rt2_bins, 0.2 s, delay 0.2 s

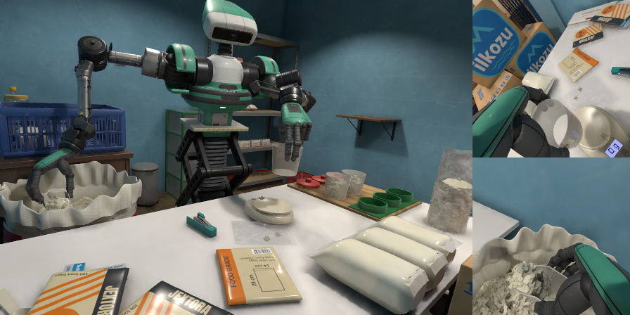R 346 -639 779, 38 8 -92, 25 -97 1, 51, tips 16 11 125, 23 77 126, 4 77 126, -13 76 122, -27 74 109. L 620 -80 935, -1 0 -100, -92 40 1, 71, tips 16 -5 125, 23 -91 125, 6 -91 126, -10 -43 56, -22 -42 51. Base. Camera 1207 -572 1083, -85 49 -22, 48 87 7

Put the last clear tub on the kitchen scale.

0 128 128 128 128 128 128 159 129 128 129 128 128 128 128 128 128 128 127 128 128 128 128 129 125 104 128 128 126 105 128 128 128 128 128 128 128 128 128 128 128 128 128 128 128 128 128 128
